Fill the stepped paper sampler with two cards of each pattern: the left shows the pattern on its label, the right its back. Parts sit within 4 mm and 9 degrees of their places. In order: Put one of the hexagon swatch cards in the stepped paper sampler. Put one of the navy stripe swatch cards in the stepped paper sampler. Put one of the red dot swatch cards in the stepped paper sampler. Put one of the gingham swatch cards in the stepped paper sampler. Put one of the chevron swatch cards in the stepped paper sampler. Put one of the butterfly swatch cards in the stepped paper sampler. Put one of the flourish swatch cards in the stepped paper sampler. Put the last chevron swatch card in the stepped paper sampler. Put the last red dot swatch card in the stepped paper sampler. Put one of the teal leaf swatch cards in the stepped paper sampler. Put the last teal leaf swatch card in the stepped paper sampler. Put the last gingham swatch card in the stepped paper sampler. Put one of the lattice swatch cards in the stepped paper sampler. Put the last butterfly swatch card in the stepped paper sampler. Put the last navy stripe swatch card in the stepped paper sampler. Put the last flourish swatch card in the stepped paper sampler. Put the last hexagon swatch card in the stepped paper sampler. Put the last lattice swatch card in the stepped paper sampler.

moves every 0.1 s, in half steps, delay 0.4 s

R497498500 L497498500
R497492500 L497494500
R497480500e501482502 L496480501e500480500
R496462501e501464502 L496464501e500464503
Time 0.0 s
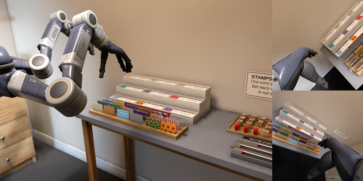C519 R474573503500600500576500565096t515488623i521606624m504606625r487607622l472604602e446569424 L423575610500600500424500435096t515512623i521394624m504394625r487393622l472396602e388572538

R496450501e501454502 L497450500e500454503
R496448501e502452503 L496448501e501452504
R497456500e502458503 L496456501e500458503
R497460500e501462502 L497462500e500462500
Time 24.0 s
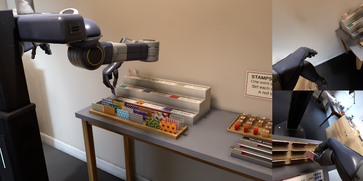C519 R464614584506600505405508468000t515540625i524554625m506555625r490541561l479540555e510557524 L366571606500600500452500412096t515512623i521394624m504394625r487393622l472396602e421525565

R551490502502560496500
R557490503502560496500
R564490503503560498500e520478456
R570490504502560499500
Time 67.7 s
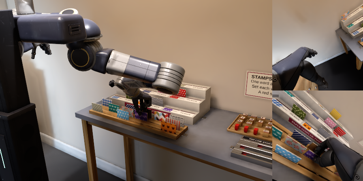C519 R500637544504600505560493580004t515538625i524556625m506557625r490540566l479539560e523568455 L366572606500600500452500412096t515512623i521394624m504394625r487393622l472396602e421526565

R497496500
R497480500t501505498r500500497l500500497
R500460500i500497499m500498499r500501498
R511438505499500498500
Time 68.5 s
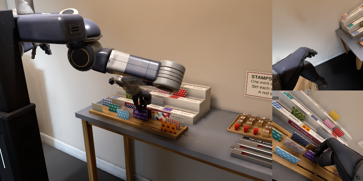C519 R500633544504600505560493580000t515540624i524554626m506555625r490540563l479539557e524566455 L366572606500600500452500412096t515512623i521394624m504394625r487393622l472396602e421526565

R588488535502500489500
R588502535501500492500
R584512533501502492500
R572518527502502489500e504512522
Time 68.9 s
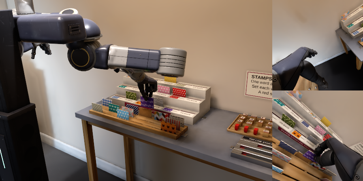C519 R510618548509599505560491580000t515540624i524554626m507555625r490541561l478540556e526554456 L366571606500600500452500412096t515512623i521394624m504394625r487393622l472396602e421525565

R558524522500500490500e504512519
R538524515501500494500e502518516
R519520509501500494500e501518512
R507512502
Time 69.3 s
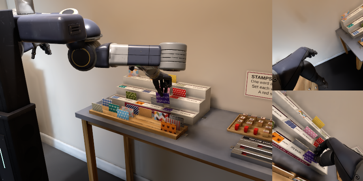C519 R530618556516599505560486579000t515540624i524554626m507555625r490541561l478540555e527551459 L366572606500600500452500412096t515512623i521394624m504394625r487393622l472396602e421525565

hold
hold
hold
hold
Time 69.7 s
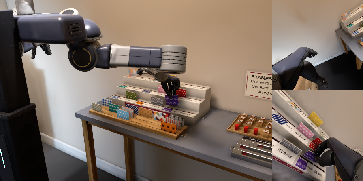C519 R539624560521598505559483579000t515540624i524554626m507555625r490541561l478540555e527554462 L366572606500600500452500412096t515512623i521394624m504394625r487393622l472396602e421526564

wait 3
R495508496505502496500
R494518495508504494500
R492516493
R491510494
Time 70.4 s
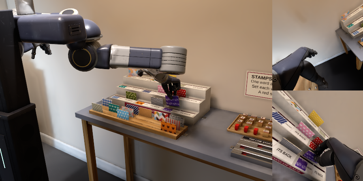C519 R540624560522597505559483579000t515540624i524554626m507555625r490541561l478540555e527555462 L366572606500600500452500412096t515512623i521394624m504394625r487393622l472396602e421526564

R493508498503500500500
R494508502505500504500
R501508502506498508500
R506506498508498511500
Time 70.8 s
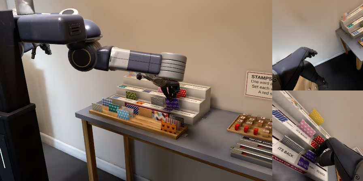C519 R539627559524597508560478577000t515540624i524554626m507555625r490541561l478540555e527560460 L366571606500600500452500412096t515512623i521394624m504394625r487393622l472396602e421526564

R506508495508498511500
R505508494508500511500
R502504496e498498494
Re500498500
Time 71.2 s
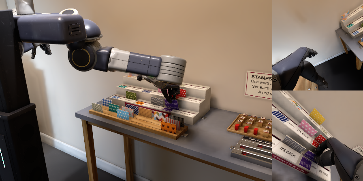C519 R539630560520597512560478577000t515540624i524554626m507555625r490541561l478540555e526562458 L366572606500600500452500412096t515512623i521394624m504394625r487393622l472396602e421526564

hold
hold
R498498497t501503499i499498499
Rt500501500i500499500m500499500
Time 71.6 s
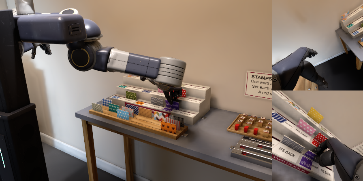C519 R540631559514598517561479576000t515540624i524554626m507555625r490541561l478540555e525563455 L366571606500600500452500412096t515512623i521394624m504394625r487393622l472396602e421525564

R498498497t500499500i500501500m500501500
R495494496t500498500i500502500m500502500
R495476496t500497500i500504500m500504500
R492458493498500501500t500495500i500504500m500504500e507458500
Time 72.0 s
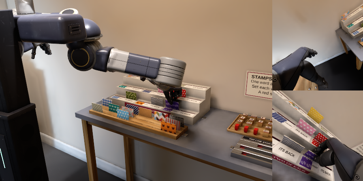C519 R540631559514598517561478576000t515540624i524554625m507555625r490541561l478540555e525563455 L366572606500600500452500412096t515512623i521394624m504394625r487393622l472396602e421525565

R480458475495498504500i500505500m500504500r500500502l500500502e503450488
R465472456494498505500t500497500m500502500l500499502e496454471
R455490441493498508500t500498500l501499503
R449508433490496510500r500500502l500500502
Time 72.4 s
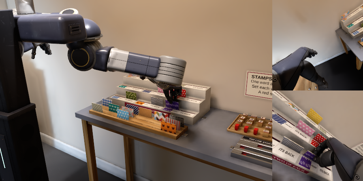C519 R539628558514598516561479576006t515537624i524557626m507558625r490541561l478540555e525562454 L366572606500600500452500412096t515512623i521394624m504394625r487393622l472396602e421525565

R454520437490496507500l500500502
R461524449492498506500i499499500r500500502l500500501
R472526466494498505500
R483526480495498504500r500499501e498504497
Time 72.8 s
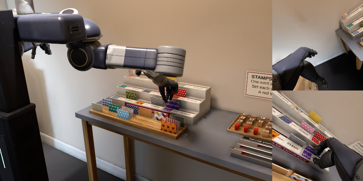C519 R532624548509599512561485578013t515533624i524561626m507561625r490541563l479539558e524552448 L366571606500600500452500412096t515512623i521394624m504394625r487393622l472396602e421525564

R491516491r500499501
R496504498498500501500
hold
hold
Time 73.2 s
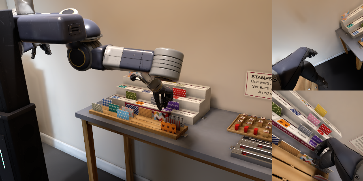C519 R525629538505600506560492580013t515533624i523561626m507561625r490541565l478539559e520553441 L366571606500600500452500412096t515512623i521394624m504394625r487393622l472396602e421525565

R497512500
R497528500
R499528498
R499518498
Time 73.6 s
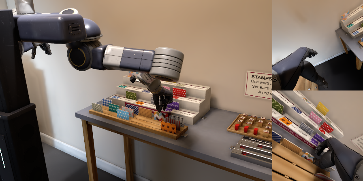C519 R524631537504600505560494580013t515533624i523560626m507561625r490540566l478539559e520553441 L366572606500600500452500412096t515512623i521394624m504394625r487393622l472396602e421525565

R497508500
R497502500
hold
Rt500504500i500495500m500496500
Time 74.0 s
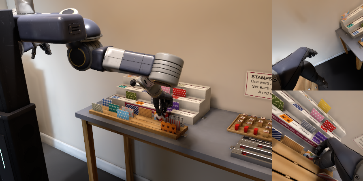C519 R524636537504600505560494580013t515533624i523560626m507561625r490540566l478539559e520557441 L366572606500600500452500412096t515512623i521394624m504394625r487393622l472396602e421525565

Rt500505500i500494500m500495500
Ri500494500m500495500
Rt500504500i500493499m500495500
Rt500504500m500495500
Rt500501500i500498500m500498500
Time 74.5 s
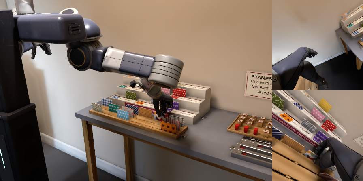C519 R524637537504600505560494580011t515534624i523560626m507560625r490540566l478539559e520558441 L366571606500600500452500412096t515512623i521394624m504394625r487393622l472396602e421525565

Rt501504498i499498499m499499499r500500499l501500499
Rr500500497l501500498
R499496498t501507498i500496499m500497499l501500497
R497480500t500506499i500496499r500500497
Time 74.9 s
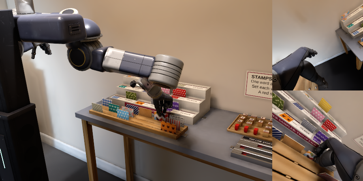C519 R524637537504600505560494580001t515538625i524553626m507554626r490540566l478539559e520558441 L366571606500600500452500412096t515512623i521394624m504394625r487393622l472396602e421525565

R498460504
R497442527500500497500r500501498l500501499e518456529
R498430551501500494500
R496428570500500493500
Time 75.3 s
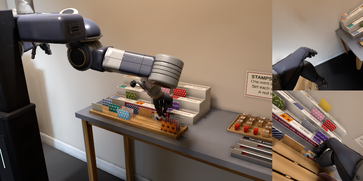C519 R524636537504600505560494580000t515539624i524552626m506553625r490540563l479539557e520558441 L366572606500600500452500412096t515512623i521394624m504394625r487393622l472396602e421525565

R498430578
R497432581501502494500e522460585
R498434583501502494500
R498436583501500494500
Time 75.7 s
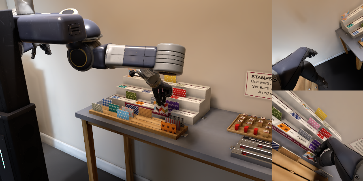C519 R524625543506600506560492580000t515538625i524551626m507553626r490541561l479540556e523550446 L366571606500600500452500412096t515512623i521394624m504394625r487393622l472396602e421526564

R500438584501500494500
R499440587501500494500e498474586
R498444588501500494500e492474587
R499446590502500493500e486480589
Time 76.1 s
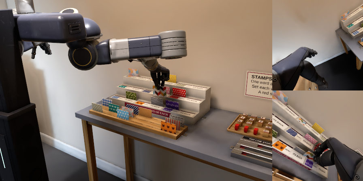C519 R524610561510599505560490579000t515538625i524551626m507553626r490541561l479540556e528542464 L366571606500600500452500412096t515512623i521394624m504394625r487393622l472396602e421525565

R500450592502500493500e482486587
R500458594501500494500e478492588
R498468596501500494500e471498593
R498488593501502492500e468508588
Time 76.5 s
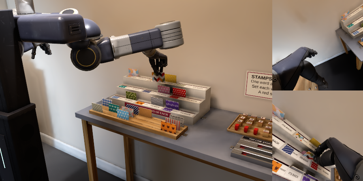C519 R525596583514599505560487579000t515538625i524551626m507553626r490541561l479540556e527536482 L366572606500600500452500412096t515512623i521394624m504394625r487393622l472396602e421525565

R500510582501502492500e466520582
R500538554502500493500e477532554
R499556526t502506498l500500499e490538530
R500554507e494530519
